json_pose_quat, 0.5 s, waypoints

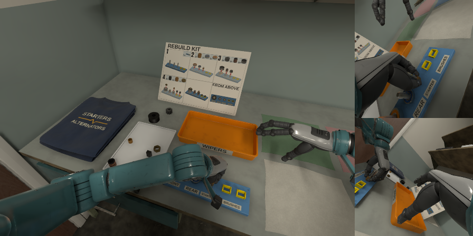R 574 -132 139, 12 56 -82, 18 80 57, 96, tips 15 -12 123, 21 106 124, 4 106 125. L 449 17 37, 0 0 -100, -90 44 0, 10, tips 15 -33 124, 21 -58 126, 4 -58 125. Base. Head 20 41. Camera 157 29 544, 71 26 -66, 34 -94 0
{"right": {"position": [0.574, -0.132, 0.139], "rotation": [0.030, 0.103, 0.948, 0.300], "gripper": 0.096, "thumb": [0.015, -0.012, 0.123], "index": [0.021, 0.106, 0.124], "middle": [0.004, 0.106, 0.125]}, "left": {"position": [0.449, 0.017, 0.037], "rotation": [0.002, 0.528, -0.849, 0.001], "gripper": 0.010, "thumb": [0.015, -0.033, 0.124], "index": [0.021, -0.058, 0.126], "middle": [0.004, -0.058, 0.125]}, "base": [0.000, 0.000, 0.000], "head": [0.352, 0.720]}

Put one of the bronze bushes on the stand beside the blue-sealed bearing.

{"left": {"position": [0.449, 0.017, 0.033], "gripper": 0.000, "thumb": [0.017, -0.043, 0.121], "index": [0.020, -0.051, 0.123], "middle": [0.004, -0.055, 0.125]}}
